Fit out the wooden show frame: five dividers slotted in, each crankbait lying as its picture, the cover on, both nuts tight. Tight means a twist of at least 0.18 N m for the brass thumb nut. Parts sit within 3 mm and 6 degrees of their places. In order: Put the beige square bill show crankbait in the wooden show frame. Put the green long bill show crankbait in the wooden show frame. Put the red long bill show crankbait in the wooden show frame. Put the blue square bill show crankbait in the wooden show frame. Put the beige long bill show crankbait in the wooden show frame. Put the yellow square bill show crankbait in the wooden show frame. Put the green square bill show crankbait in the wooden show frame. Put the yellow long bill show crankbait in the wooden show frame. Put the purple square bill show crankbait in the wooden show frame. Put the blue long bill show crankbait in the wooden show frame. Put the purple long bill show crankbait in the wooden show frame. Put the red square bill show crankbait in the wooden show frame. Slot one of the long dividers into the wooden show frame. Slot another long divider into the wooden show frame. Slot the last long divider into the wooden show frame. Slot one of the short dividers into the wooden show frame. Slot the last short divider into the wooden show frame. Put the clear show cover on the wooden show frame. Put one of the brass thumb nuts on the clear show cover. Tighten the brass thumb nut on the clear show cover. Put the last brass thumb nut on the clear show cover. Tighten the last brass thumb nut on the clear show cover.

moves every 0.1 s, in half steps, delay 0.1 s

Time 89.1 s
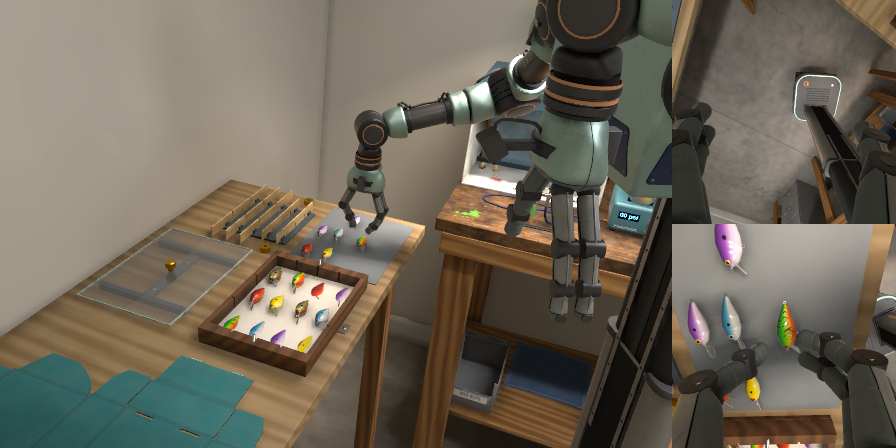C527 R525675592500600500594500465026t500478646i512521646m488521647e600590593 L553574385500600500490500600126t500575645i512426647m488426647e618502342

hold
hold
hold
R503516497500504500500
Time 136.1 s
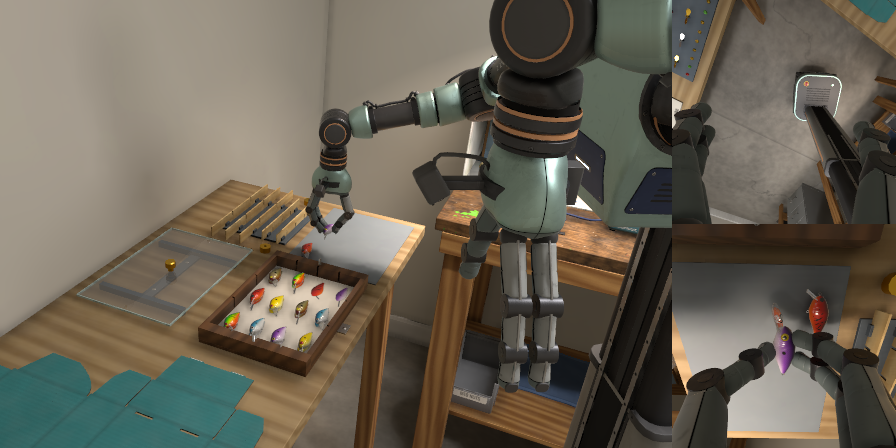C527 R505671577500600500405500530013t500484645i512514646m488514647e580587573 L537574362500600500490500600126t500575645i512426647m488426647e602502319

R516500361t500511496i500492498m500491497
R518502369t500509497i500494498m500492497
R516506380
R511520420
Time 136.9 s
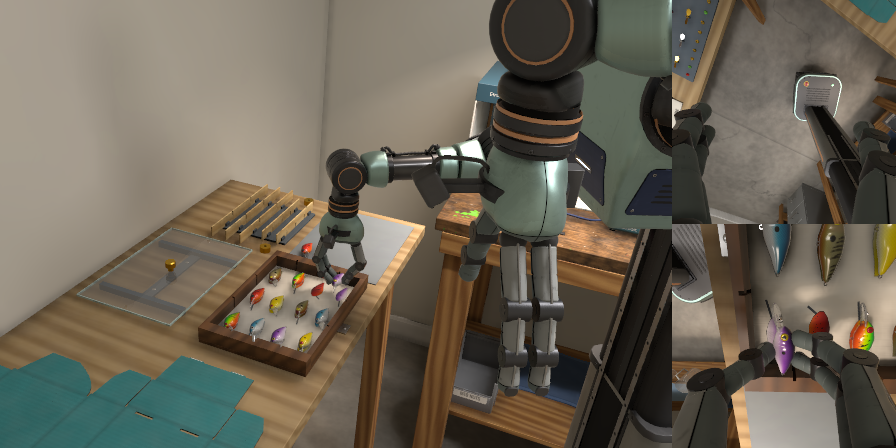C527 R510677535500600500405500530013t500484645i512514647m488514647e588609549 L537574362500600500490500600126t500575645i512426647m488426647e602502319

hold
hold
hold
hold
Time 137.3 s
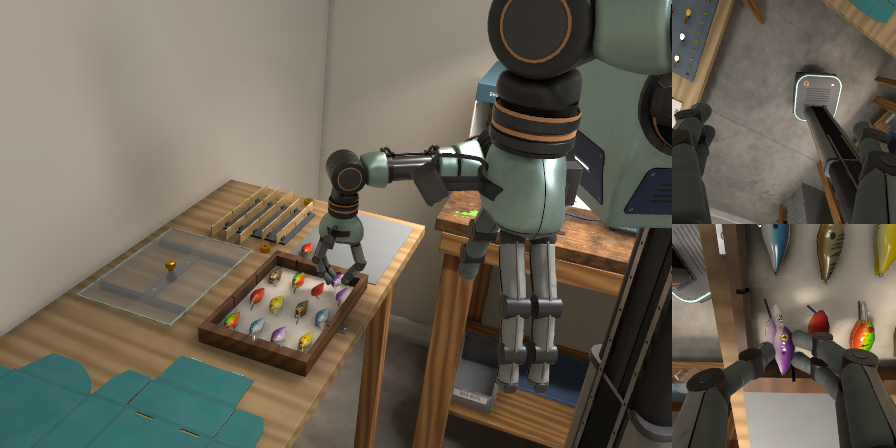C527 R510677536500600500405500530013t500484645i512514647m488514647e588608549 L537574362500600500490500600126t500575645i512426647m488426647e602502319

R503500503
hold
R502498502
hold
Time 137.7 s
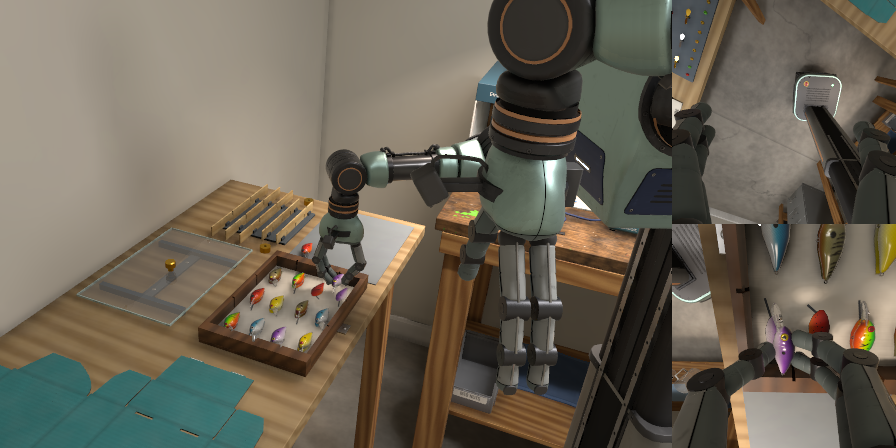C527 R510677536500600500405500530013t500484645i512514647m488514647e588608549 L537574362500600500490500600126t500575645i512426647m488426647e602502319

hold
R500516500500496502500
R500534500
R502532500500496500500
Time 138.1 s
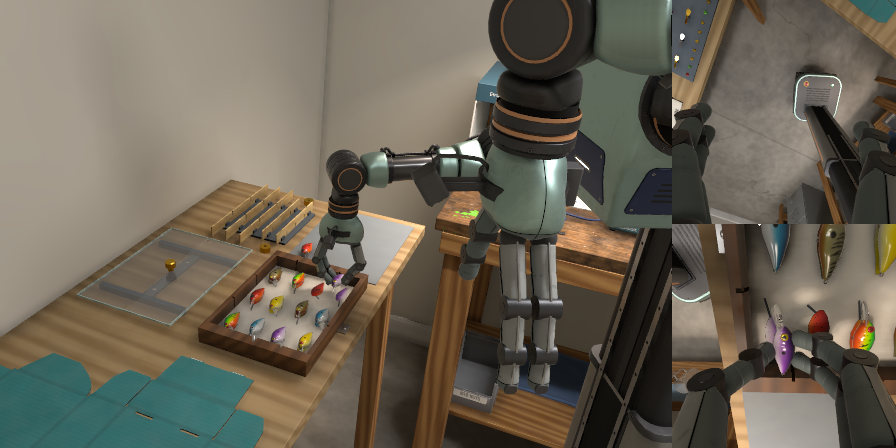C527 R510678536500600500404500529013t500484645i512514647m488514647e588609548 L537574362500600500490500600126t500575645i512426647m488426647e602502319

R502518500t500507497i500495498m500495498
Rt500502499i500498499m500498499
Rt500499500i500501500m500501500
Rt500498500i500502500m500502500
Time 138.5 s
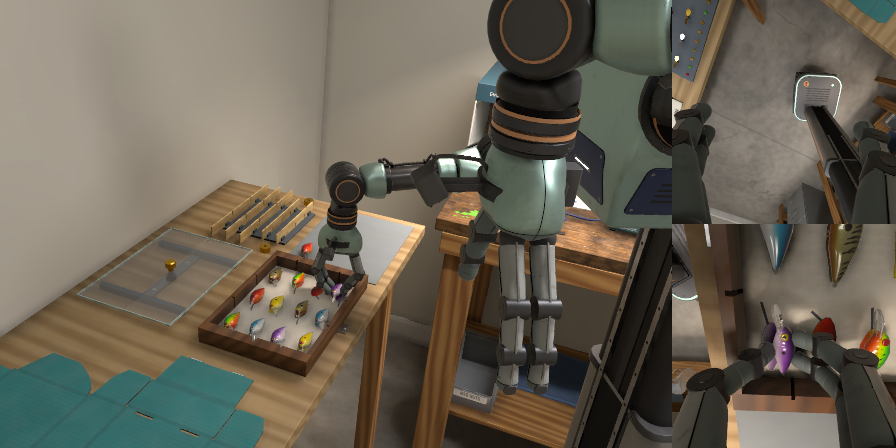C527 R510683536500600500404500527014t500484645i512515647m488514647e588610545 L537574362500600500490500600126t500575645i512426647m488426647e602502319

Rt500497500i500503500m500503500
hold
Rt500499500m500503500
hold
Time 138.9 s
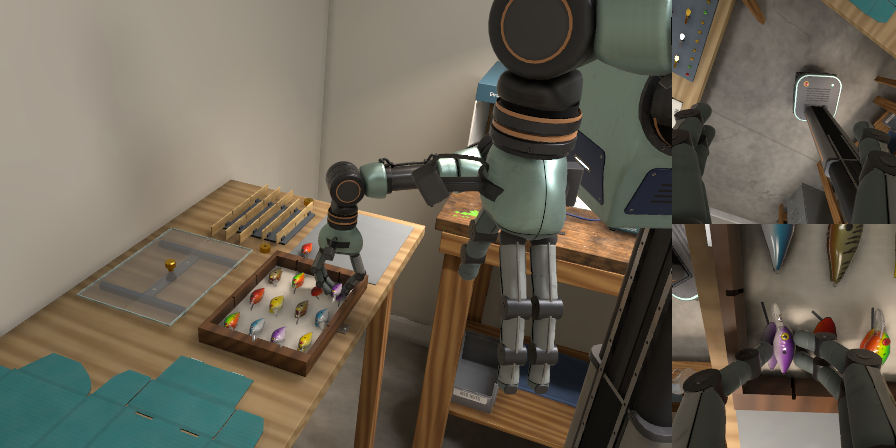C527 R510683536500600500404500528019t500481645i512517647m488517647e588610545 L537574362500600500490500600126t500575645i512426647m488426647e602502319

hold
R500496500498502492500
R498494502494502481500
R495490503489502470500
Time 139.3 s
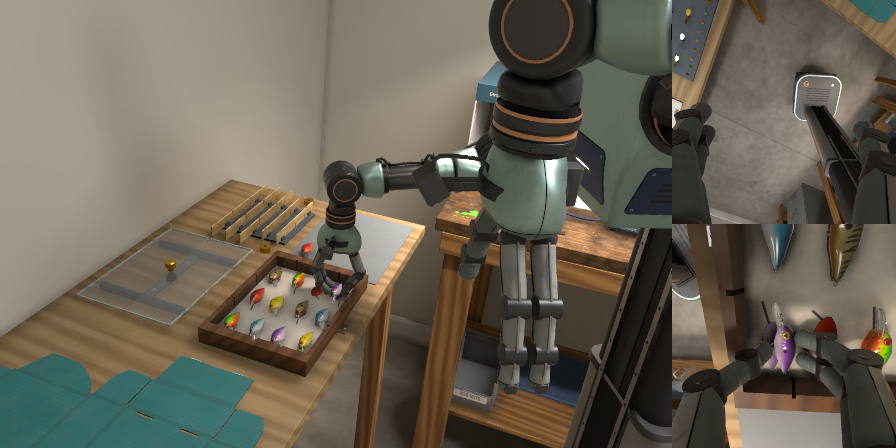C527 R510683536504600499404504528020t500481646i512518647m488519647e587610545 L537574362500600500490500600126t500575645i512426647m488426647e602502319

R493486506487502460500
R493486504486502456500
R495486503487502458500
R500488500489502470500
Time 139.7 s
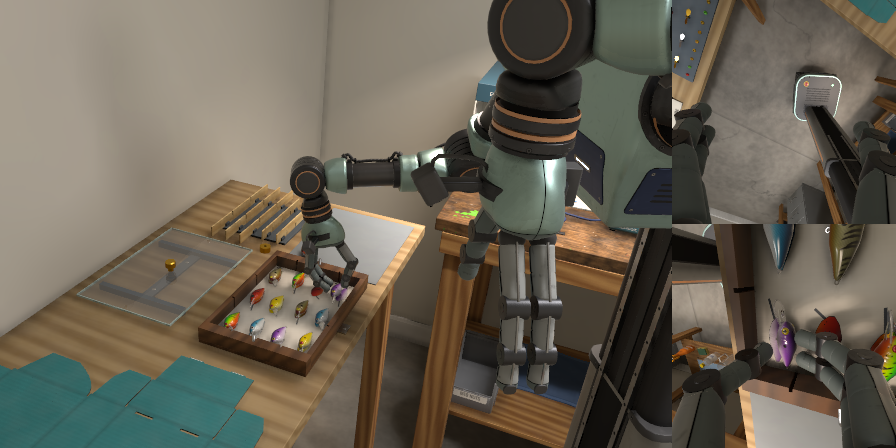C527 R509680537533594490410535528020t500481646i512518647m488519647e571611542 L536574362500600500490500600126t500575645i512426647m488426647e602502319

R505492497494502481500
R512498497
R516500497500500498500
R518500496
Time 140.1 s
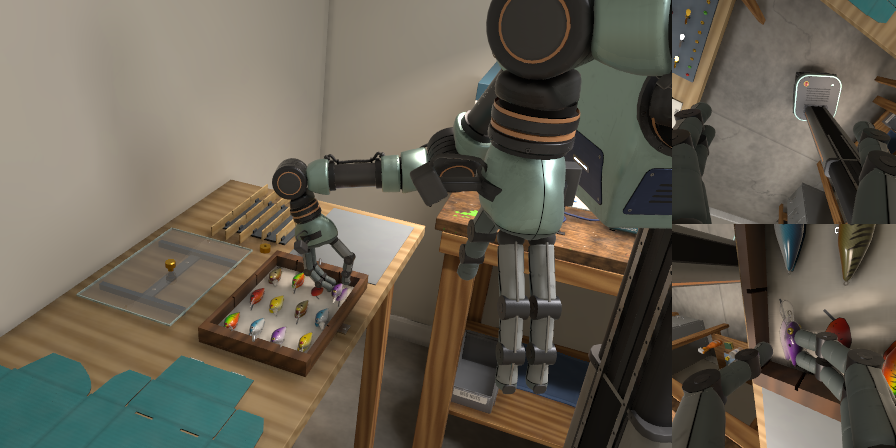C527 R510679536544588486416547527020t500481646i512518647m488519647e562610539 L537574362500600500490500600126t500575645i512426647m488426647e602502319

R513500495
R508500498
hold
R497492503501500504500
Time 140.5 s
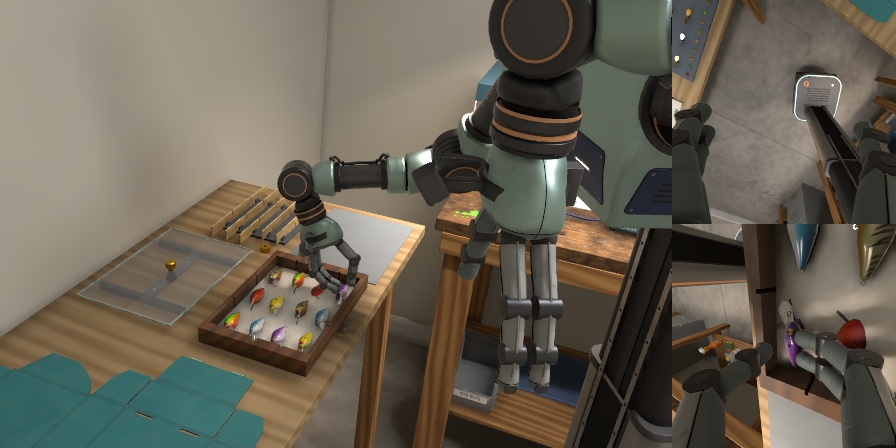C527 R513680535544588486416547527020t500481646i512518647m488519647e564611540 L537574362500600500490500600126t500575645i512426647m488426647e602502319

R493484504503500512500
R495474505507500521500
R499466504510500528500
R500468502510500526500
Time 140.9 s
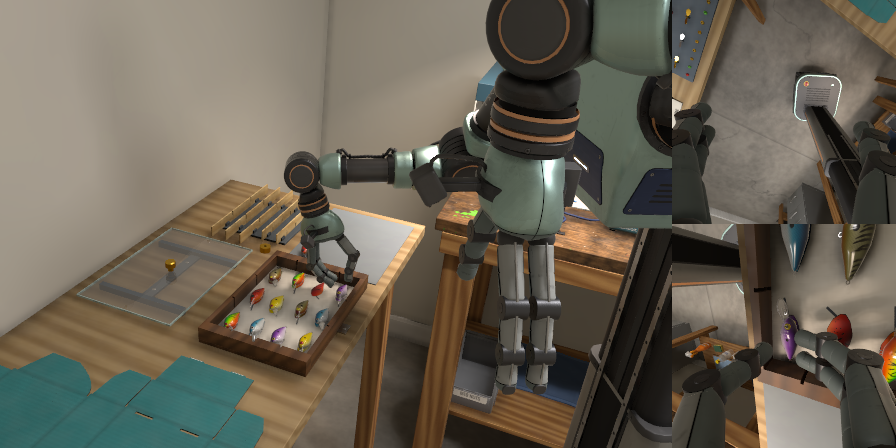C527 R511676536534593489411536529020t500481646i512518647m488519647e568610542 L536574362500600500490500600126t500575645i512426647m488426647e602502319

R500478500506500519500
R500488500502500510500
hold
hold
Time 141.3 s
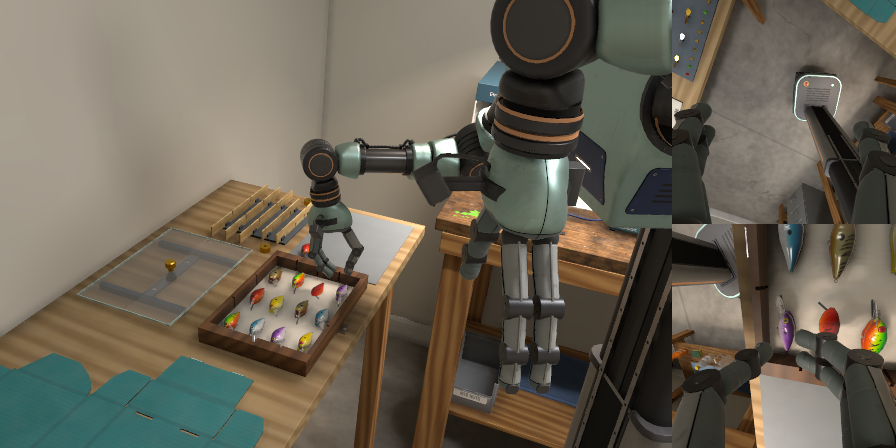C527 R511672536523597492408524530020t500481646i512518647m488519647e576609547 L537574362500600500490500600126t500575645i512426647m488426647e602502319

hold
R496496519501500504500t500497500i500503500m500502500
R488494546504500507500
R476496579505500511500
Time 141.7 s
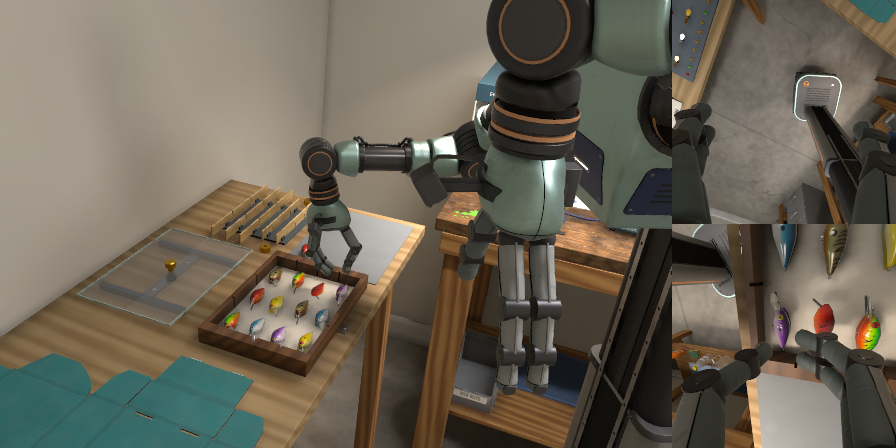C527 R509672539521597493407522530022t500480646i512519647m488519647e576608549 L537574362500600500490500600126t500575645i512426647m488426647e602502319

R464498606505500515500
R458498624506498519500
R456500626507498521500
R459504620506500519500
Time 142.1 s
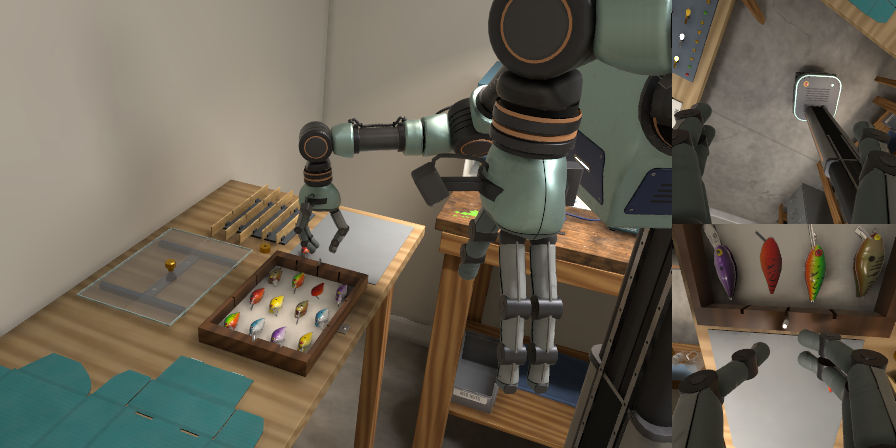C527 R500672562510599497405510530026t500478646i512521647m488521647e573600560 L537574362500600500490500600126t500575645i512426647m488426647e602502319

R467512600506500517500
R479526562505498511500
R493536526
R501526504502500502500
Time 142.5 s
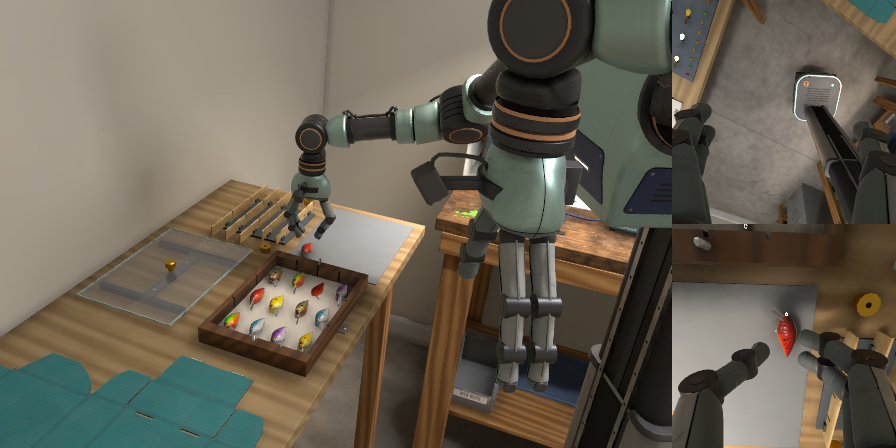C527 R493676580500600499404500529026t500478646i512521647m488521647e569595564 L537574362500600500490500600126t500575645i512426647m488426647e602502319

hold
hold
hold
R500514498
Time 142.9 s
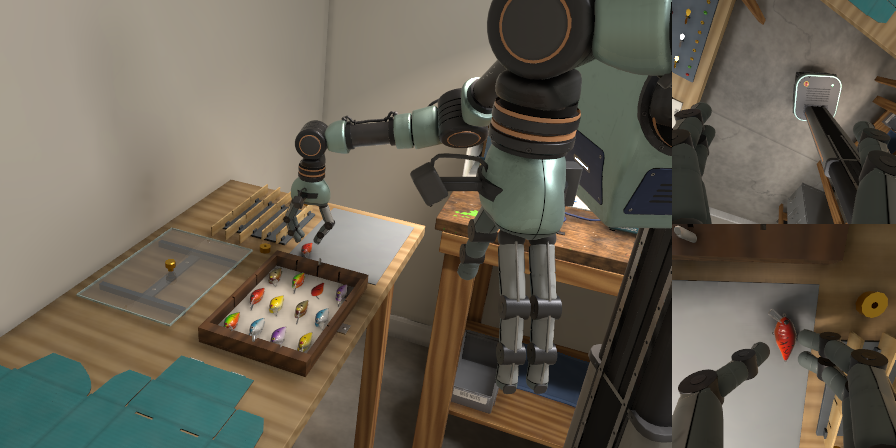C527 R493678580500600500404500529026t500478646i512521647m488521647e568597562 L537574362500600500490500600126t500575645i512426647m488426647e602502319

R500530498
R500530498
R500518500
R502508500
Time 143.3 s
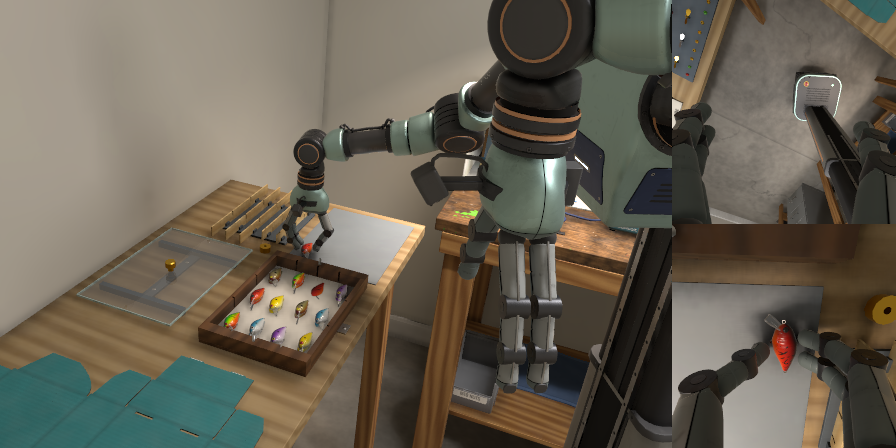C527 R493684580500600500404500529026t500478646i512521647m488521647e566599559 L536574362500600500490500600126t500575645i512426647m488426647e602502319

hold
hold
Rt500504500i500496500m500495500
Rt500505500i500495500m500494500
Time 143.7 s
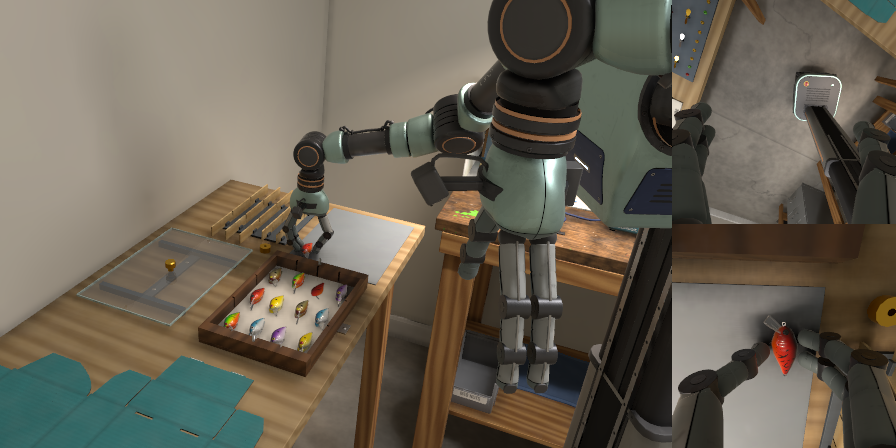C527 R493684580500600500404500529026t500478646i512521647m488521647e565599559 L537574362500600500490500600126t500575645i512426647m488426647e602502319

Rt500505500i500495500
Rt500505500i500495500m500494500
R502500500t500500499i500498500m500499500
Rt500505498i500496499m500495498
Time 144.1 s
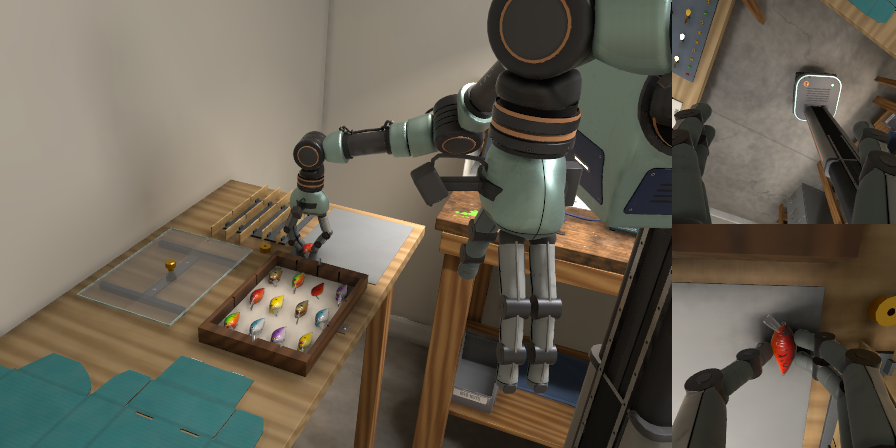C527 R493684580500600500404500529017t500482646i512517647m488516648e565599559 L537574362500600500490500600126t500575645i512426647m488426647e602502319

Rt500510496i500493497m500492496
Rt500514495i500490496m500489496
Rm500490496
hold
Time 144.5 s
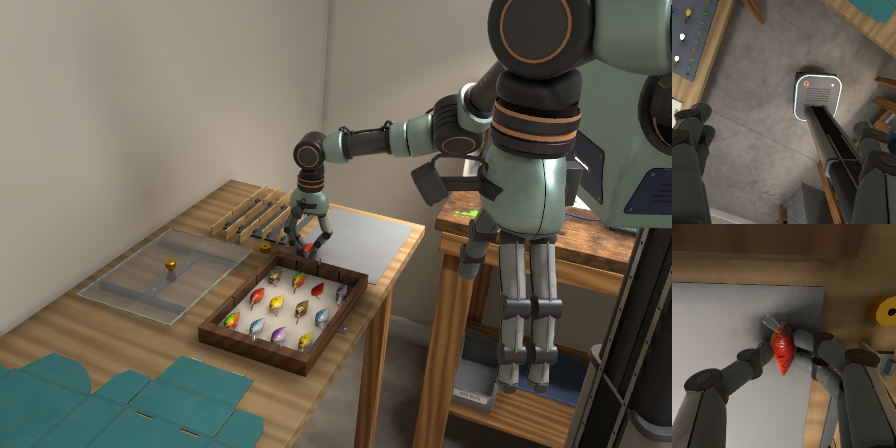C527 R493685580500600500404500529015t500483645i512515646m488515647e565599558 L537574362500600500490500600126t500575645i512426647m488426647e602502319

Rt500513495
R502498500
hold
R502496500
R502480500
R502458498
R503438487
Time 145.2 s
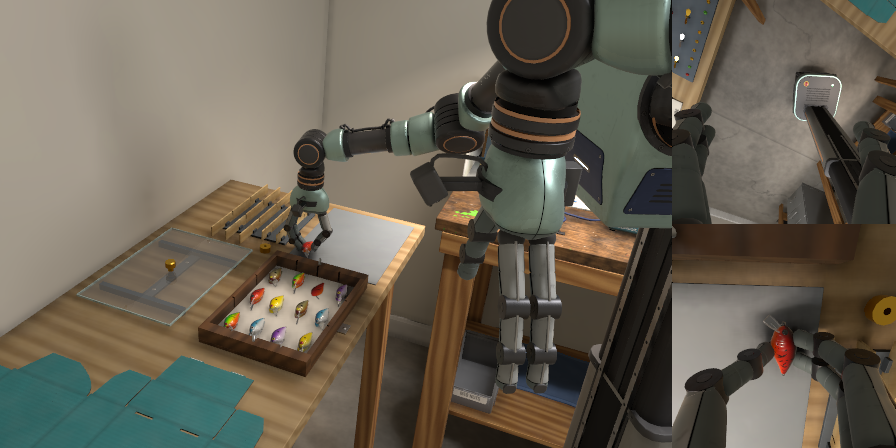C527 R493682580500600500404500530015t500483645i512515646m488515647e566599559 L536574362500600500490500600126t500575645i512426647m488426647e602502319

R509434465
R515458429
R519482393
R522496378
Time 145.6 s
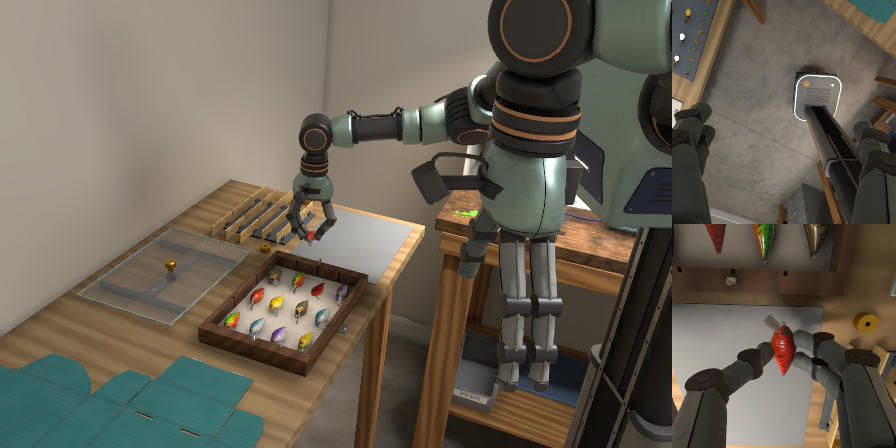C527 R495672569500600501404500529015t500483645i512515646m488515647e572596564 L537574362500600500490500600126t500575645i512426647m488426647e602502319

R522498376
R519504389
R517512402
R511522440
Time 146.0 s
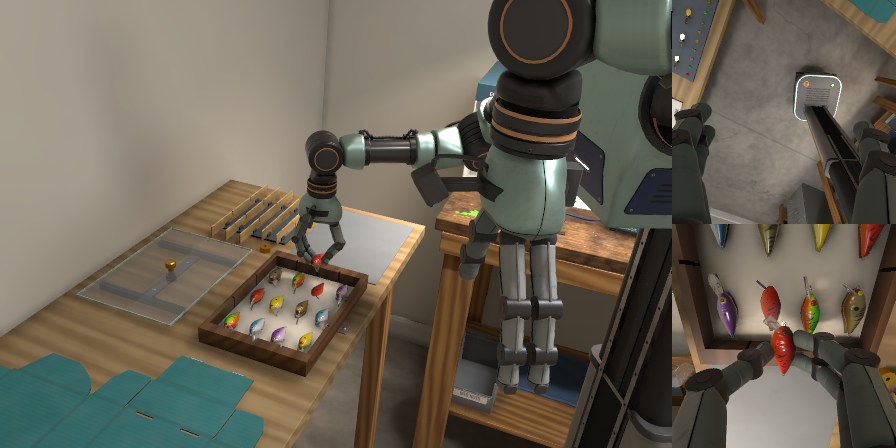C527 R500672544500600501404499530015t500483645i512515646m488515647e578605554 L537574362500600500490500600126t500575645i512426647m488426647e602502319

R507530476
R503520495498500500500
R502508502
hold
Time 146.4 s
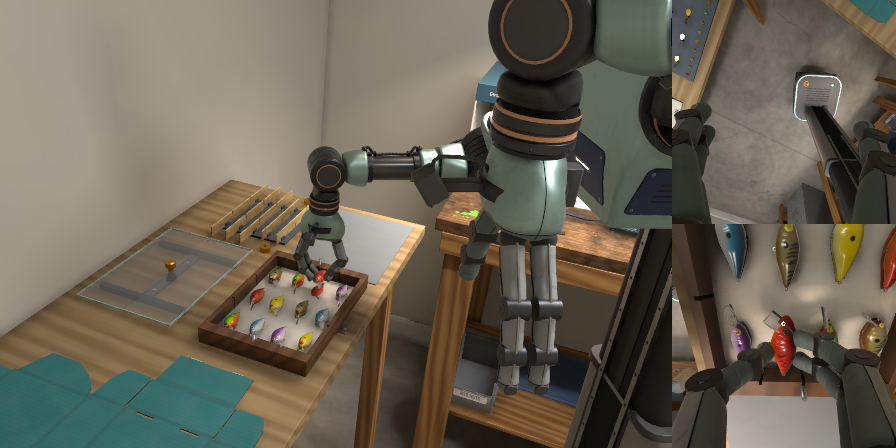C527 R501677538500600500405500530015t500483645i512515646m488515647e580610546 L537574362500600500490500600126t500575645i512426647m488426647e602502319

hold
R500516500
R498532500500498500500
R500532502
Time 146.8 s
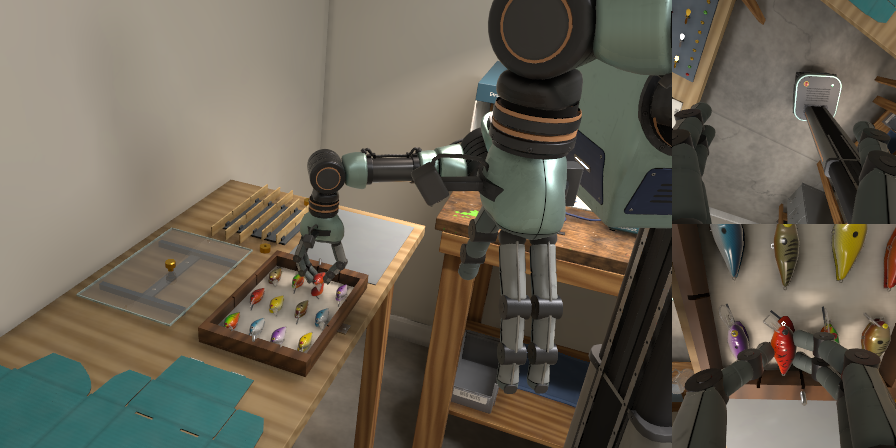C527 R501680538500600500404500529015t500483645i512515646m488515647e580610545 L537574362500600500490500600126t500575645i512426647m488426647e602502319

R502518502t500510496i500493497m500493497
R502508502t500503499i500498499m500497499
Rt500499500i500501500m500501500
Rt500498500i500502500m500502500
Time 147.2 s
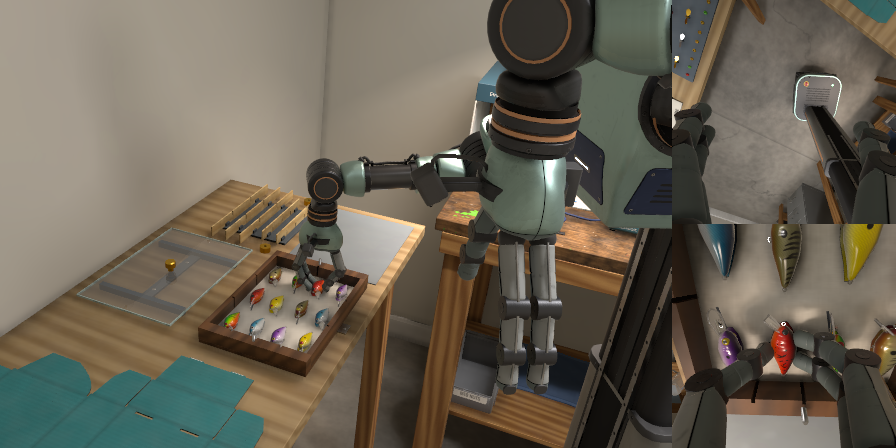C527 R500683538500600500404500529016t500482645i512516646m488515647e579611543 L537574362500600500490500600126t500575645i512426647m488426647e602502319

Rt500497500i500503500m500503500
hold
hold
Ri500501500m500502500
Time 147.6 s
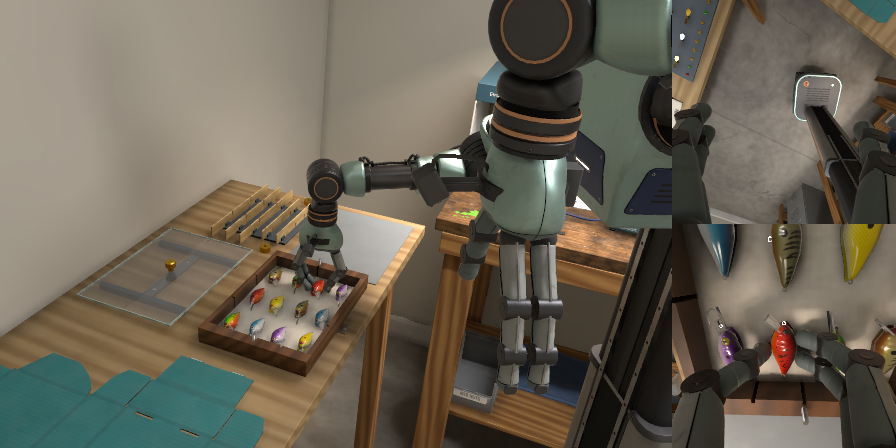C527 R500683538500600500404500529022t500479646i512519646m488518647e579611543 L537574362500600500490500600126t500575645i512426647m488426647e602502319

R502494500
R502480500
R502466502
R502456502
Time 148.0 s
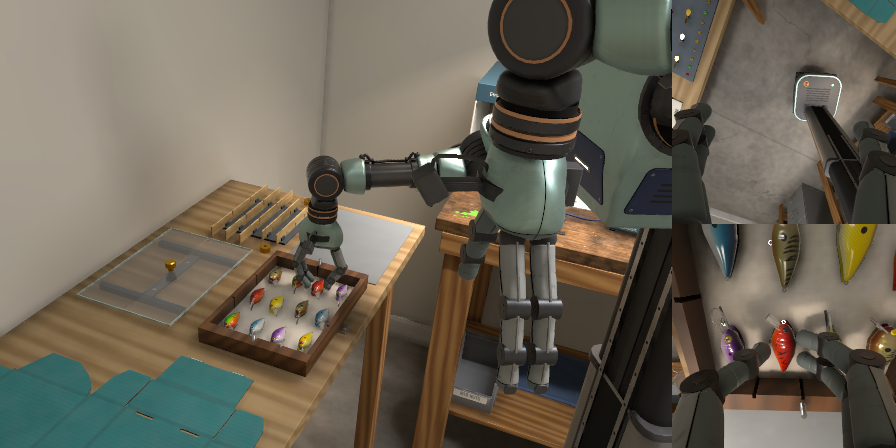C527 R500681538500600500404500529023t500479646i512519646m488519647e579611544 L537574362500600500490500600126t500575645i512426647m488426647e602502319

R502458500
R502470500
R502490500
hold
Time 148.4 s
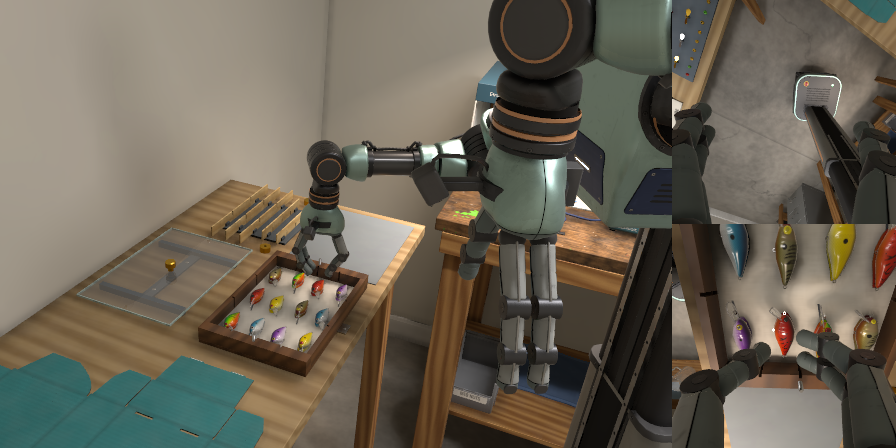C527 R501674538500600500404500529023t500479646i512519646m488520647e580609547 L537574362500600500490500600126t500575645i512426647m488426647e602502319

hold
R500476500
R502454502
R502448502
R502454502
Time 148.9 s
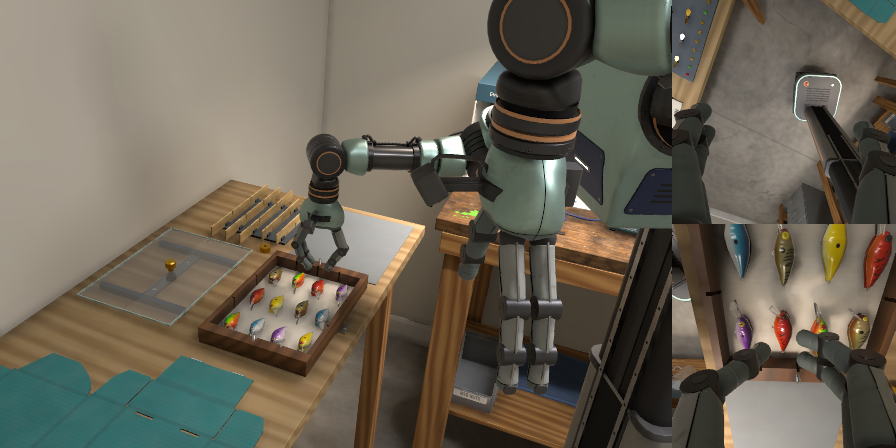C527 R500669538500600500404500529023t500479646i512519646m488520647e579608550 L537574362500600500490500600126t500575645i512426647m488426647e602502319

R502472500
hold
hold
hold
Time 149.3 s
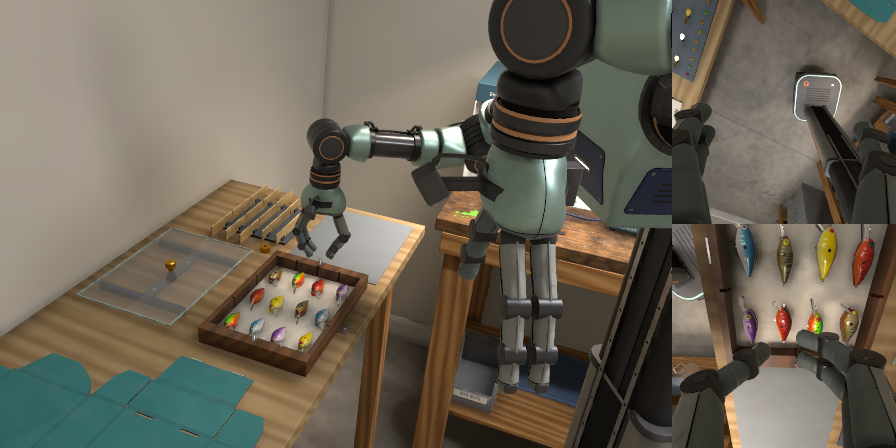C527 R501663538500600500404500529023t500479646i512519646m488520647e579606553 L537574362500600500490500600126t500575645i512426647m488426647e602502319

B501500500
B508498497
B520494493
B533489488
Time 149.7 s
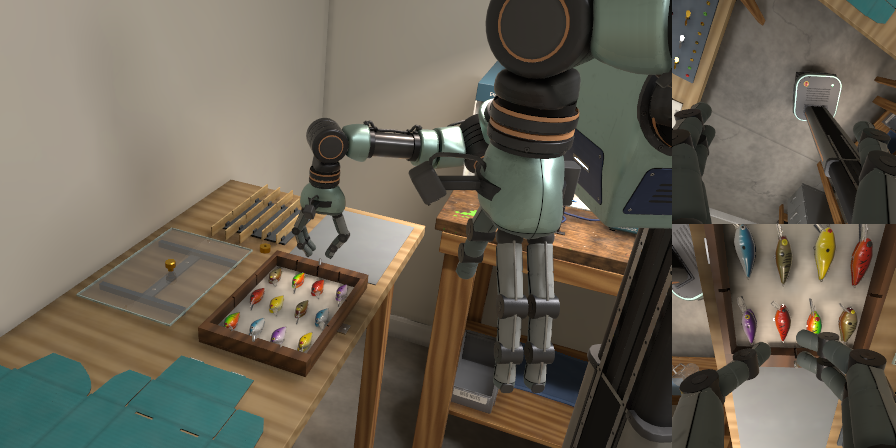C527 R500663539499600500404499529023t500479646i512519646m488520647e578606553 L535574362500600500491500600126t500575645i512426647m488426647e601502319

B545485483
B553482480
B558480478
B557480478
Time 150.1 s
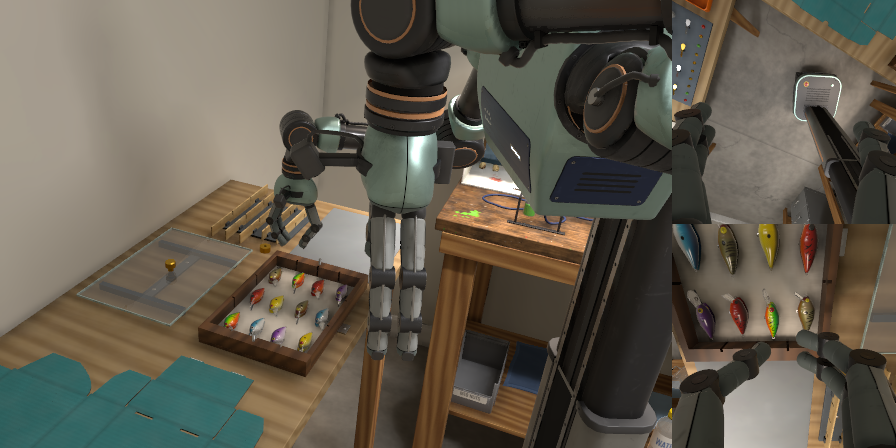C527 R483663549500600500406500534023t500479646i512519646m488520647e565606558 L510574371500600500496500600126t500575645i512426647m488426647e576501324

B553482480
B545485483
B534489487
B521493491
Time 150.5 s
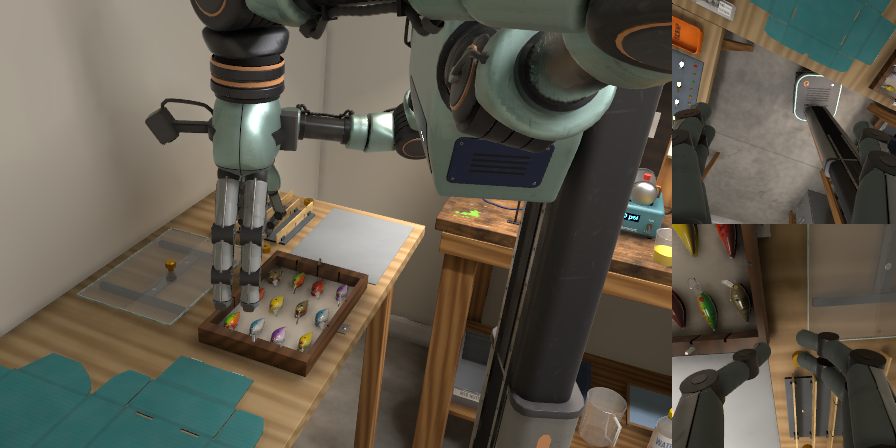C527 R466664562500600500408500540023t500479646i512519646m488520647e548606567 L481574383501600500502500600126t500575645i512426647m488426647e545502331

hold
hold
R508494500t500501500m500499500 B500500500
R504500518500500502500t500505500i500496500m500495500
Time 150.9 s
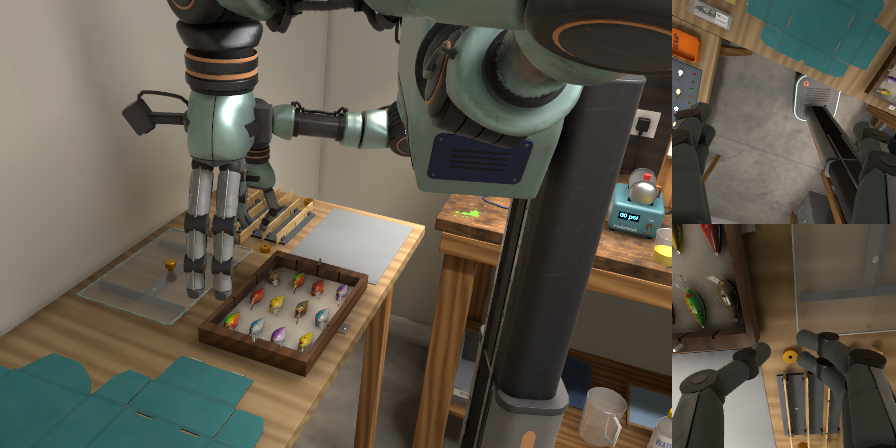C527 R465663564500600500409500541023t500479646i512519646m488520647e545605569 L479574385500600500503500600126t500575645i512426647m488426647e538503333

R497508542500500502500
R495516577503498503500i500496500
R502520600504496507500t500504499m500497499
R509520617504496509500t500501500m500499500
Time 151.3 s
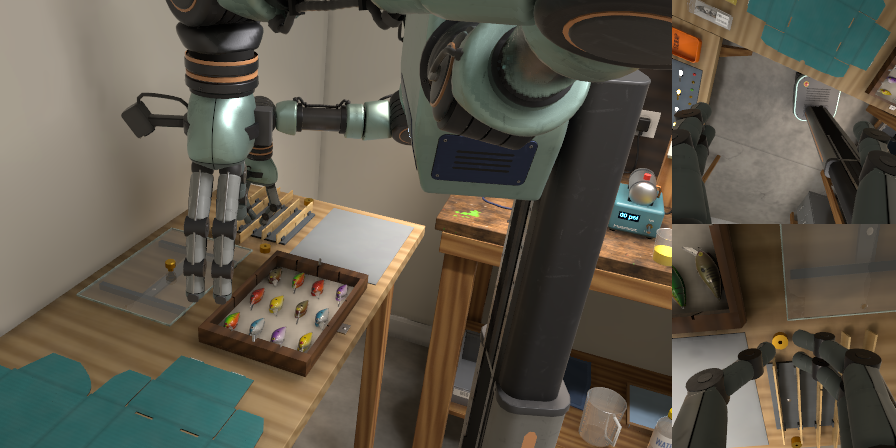C527 R464665576498600501408497540014t500484645i512516646m488515647e545601575 L477574385500600500503500600126t500575645i512426647m488426647e537502334

R513518622504498509500i500499500
R511516614504498509500
R508518603504498509500
R503524567503498505500
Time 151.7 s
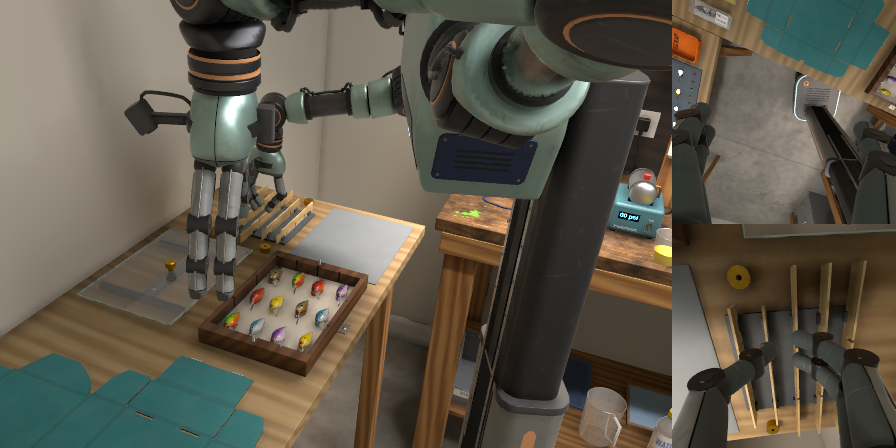C527 R465670601491600503408490538013t500484645i512515646m488515647e546591586 L478574385500600500503500600126t500575645i512426647m488426647e537502334

R499526533
R502518508502500502500
hold
R503498497
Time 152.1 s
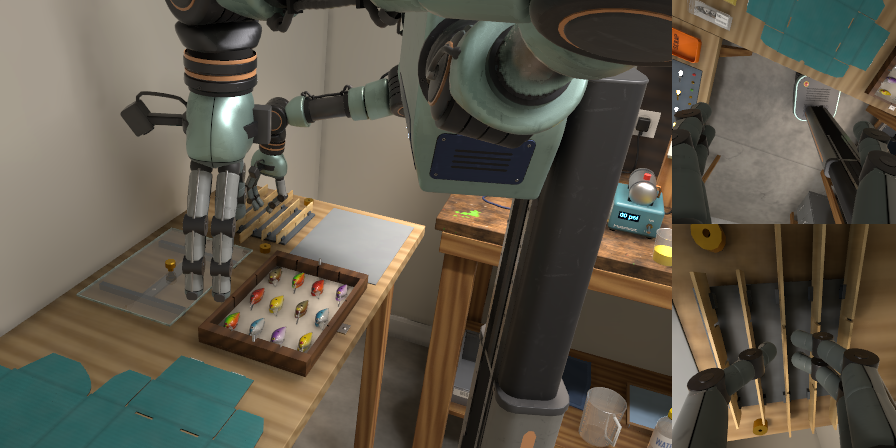C527 R465675608489599505408488537013t500484645i512515646m488515647e544591586 L477574385500600500503500600126t500575645i512426647m488426647e537502334

hold
R502500498
R495514495498500500500
R490528490
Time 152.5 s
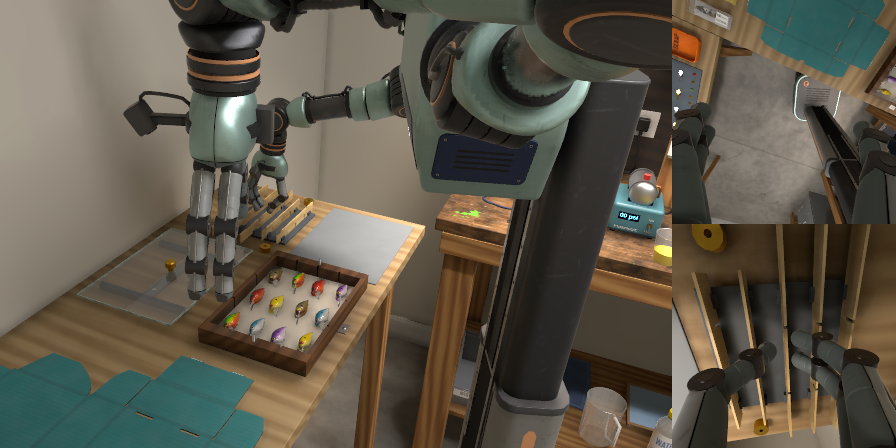C527 R465675608489599505408488537013t500484645i512515646m488515647e544591586 L478574385500600500503500600126t500575645i512426647m488426647e537502334

R492530492
R497524495
R502512500
R502502500
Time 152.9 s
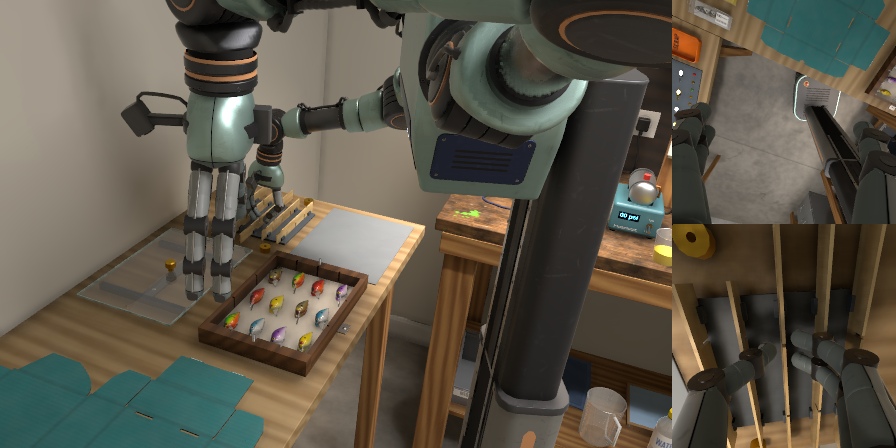C527 R463681606489599504408488537013t500484645i512515646m488515647e541596581 L478574385500600500503500600126t500575645i512426647m488426647e537502334

hold
Rt500504500i500496500m500496500
R502498500t500505500m500495500
Rt500505500i500496500m500495500
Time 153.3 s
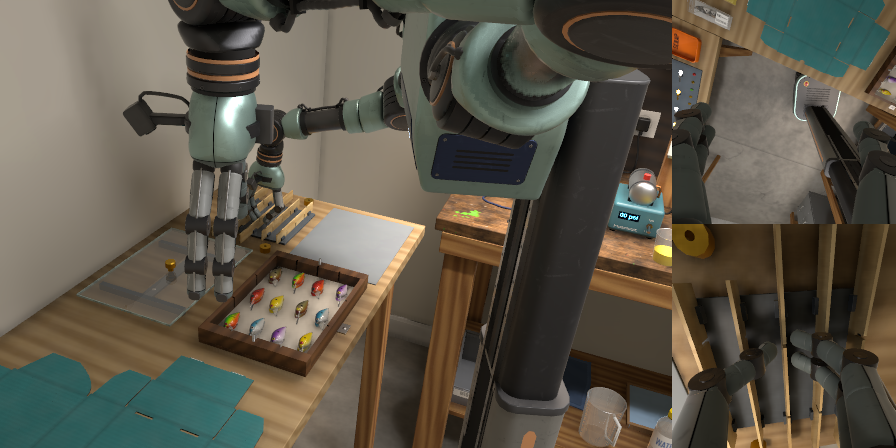C527 R463681607489599504408488537010t500486645i512513646m488513647e541596581 L478574385500600500503500600126t500575645i512426647m488426647e537502334

Rt500505500i500495500m500495500
Rt500505500m500495500
Rt500505500i500495500m500495500
Rt500500499i500498500m500499500
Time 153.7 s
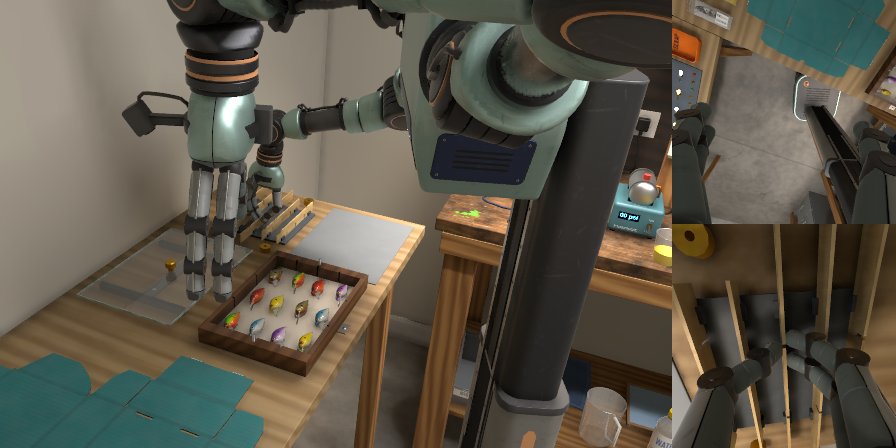C527 R463681607489599504408488537001t500491646i512509647m488509647e541596581 L478574385500600500503500600126t500575645i512426647m488426647e537502334

Rt500509495i500493497m500492496
Rt500519489i500486493m500485492
Rt500526485i500481490m500480489
hold
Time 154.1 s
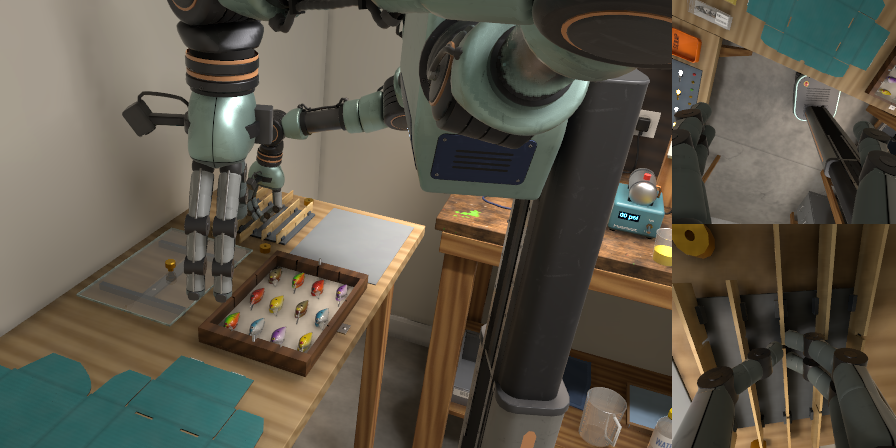C527 R463681607489599504408488537000t500492645i512507646m488507646e541596581 L478574385500600500503500600126t500575645i512426647m488426647e537502334

hold
R502474500t500523486
R502450498500498500500
R506436490500488498500
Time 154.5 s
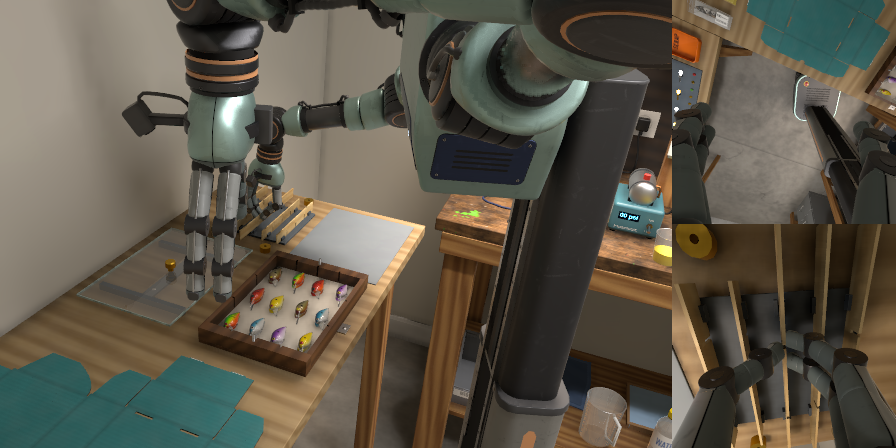C527 R463678607489599504408488537000t500493645i512507646m488507646e542595582 L478574385500600500503500600126t500575645i512426647m488426647e537502334

R513436477500476498500
R525456454501452496500
R532484433503428493500
R538498420503416493500
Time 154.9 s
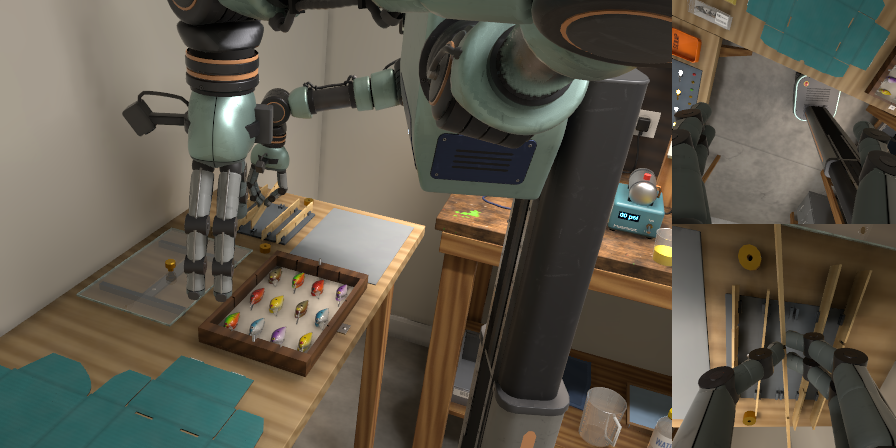C527 R467668599490600502401490510000t500493645i512507646m488507646e547586589 L478574385500600500503500600126t500575645i512426647m488426647e537502334

R540498413500408492500
R541498409502404491500
R542498411503404493500
R544498410505404495500
